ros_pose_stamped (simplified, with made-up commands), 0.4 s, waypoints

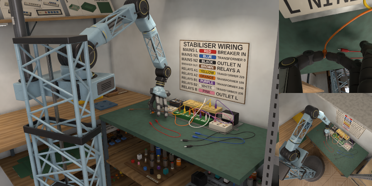R 617 -119 879, -37 11 -92, -53 -84 12, 4, tips 0 -17 158, 30 99 175, 0 11 159, -30 99 175. Camera -857 -792 1505, 85 45 -29, 45 -89 -5
pose: {position: {x: 0.6169, y: -0.1193, z: 0.8795}, orientation: {x: 0.938, y: -0.285, z: -0.199, w: 0.001}}
gripper: {position: 0.0040}
thumb: {thumb_x: 0.0000, thumb_y: -0.0166, thumb_z: 0.1584}
index: {index_x: 0.0303, index_y: 0.0991, index_z: 0.1748}
middle: {middle_x: 0.0000, middle_y: 0.0107, middle_z: 0.1592}
ring: {ring_x: -0.0303, ring_y: 0.0991, ring_z: 0.1748}

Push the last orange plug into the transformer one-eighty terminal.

pose: {position: {x: 0.6066, y: -0.1153, z: 0.8992}, orientation: {x: 0.937, y: -0.285, z: -0.201, w: 0.002}}
gripper: {position: 0.0000}
thumb: {thumb_x: 0.0000, thumb_y: -0.0007, thumb_z: 0.1477}
index: {index_x: 0.0303, index_y: 0.0967, index_z: 0.1759}
middle: {middle_x: 0.0000, middle_y: -0.0118, middle_z: 0.1444}
ring: {ring_x: -0.0303, ring_y: 0.0982, ring_z: 0.1753}
